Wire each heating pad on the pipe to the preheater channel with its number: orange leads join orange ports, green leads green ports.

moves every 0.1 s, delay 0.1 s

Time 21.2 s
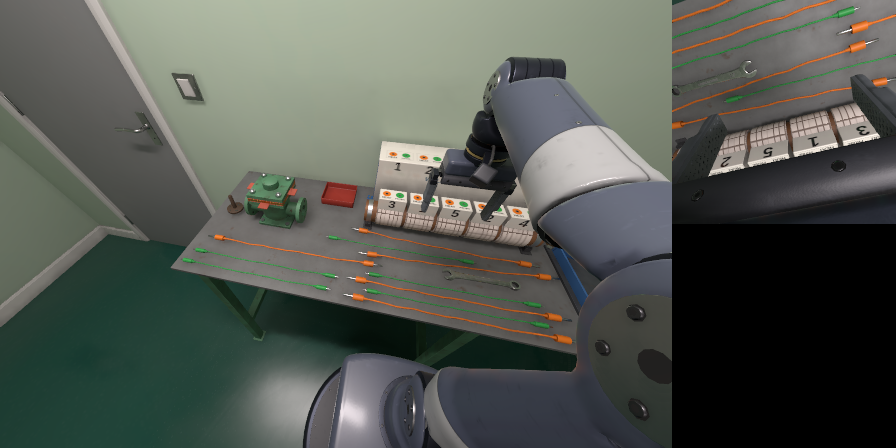C549 R561588337501600500402501521110e542529254 E512548

hold
hold
hold
hold
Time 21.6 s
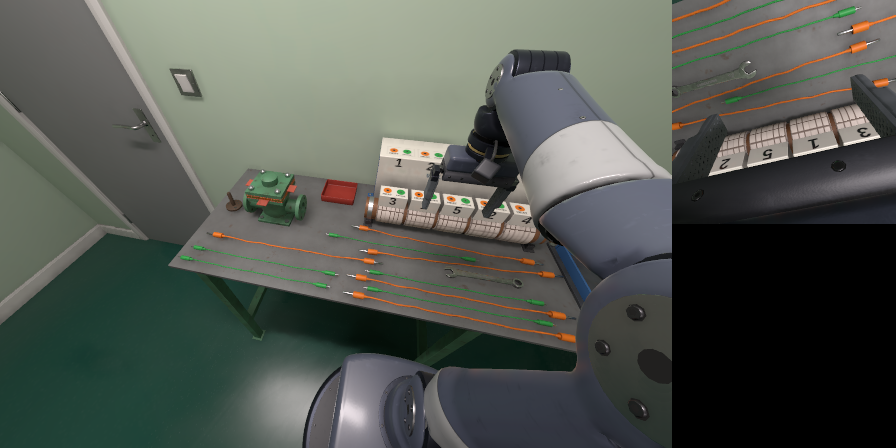C549 R561586337501600500402501521110e542529254 E512548

R504503498499497500460
R508507496497494501460
R512511495495490501460
R515514493495487501460
R517517492494485500460
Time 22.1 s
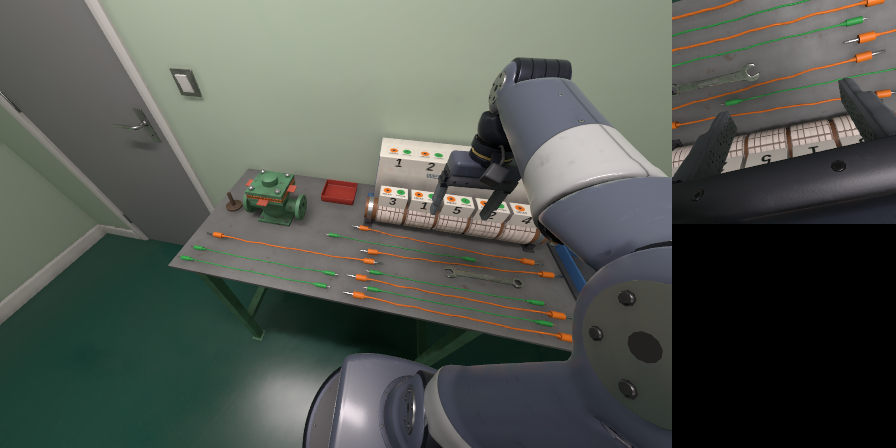C549 R564589336500600496401501512087e542529256 E512548

R519518491493484500460
R520518491492483499460
R520518491493484499465
R520518492493484498500
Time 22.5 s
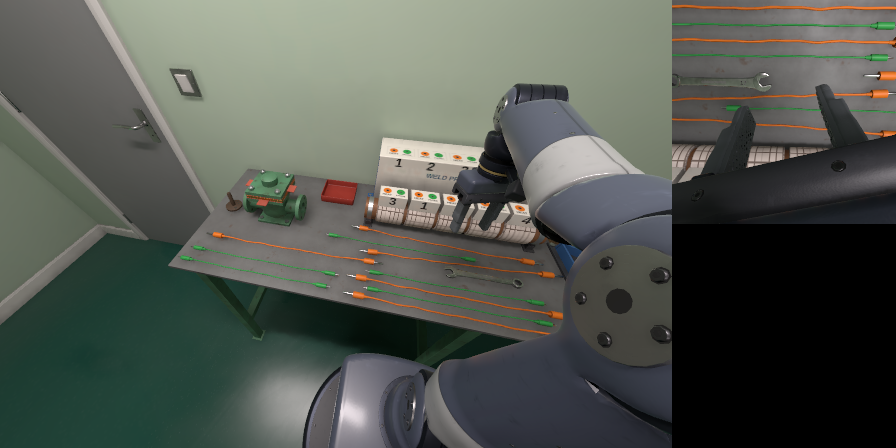C549 R572597332502599486401500488051e544529260 E512548

R521518492493483498500
R521518492493483498500
R521517491493484497500
R521517491493484496500
